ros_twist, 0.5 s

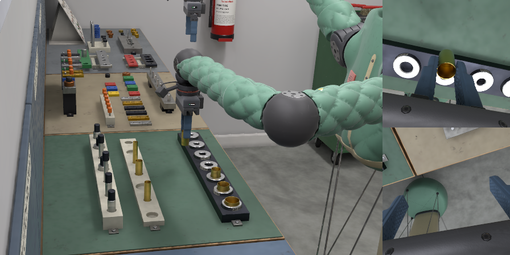R 622 -400 305, 0 0 -100, 0 -100 0, 110. L 691 46 110, 1 0 -100, 9 -100 0, 23. Base. Camera 922 1614 737, -15 -92 -36, -99 14 5

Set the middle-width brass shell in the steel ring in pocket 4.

right_twist: {linear: {x: -0.001, y: 0.001, z: 0.001}, angular: {x: 0.00, y: 0.00, z: 0.00}}
right_gripper: {position: 0.110}
left_twist: {linear: {x: -0.111, y: 0.106, z: -0.051}, angular: {x: 0.00, y: 0.00, z: 0.00}}
left_gripper: {position: 0.017}
cmd_vel: {linear: {x: 0.000, y: 0.000}, angular: {z: -0.002}}
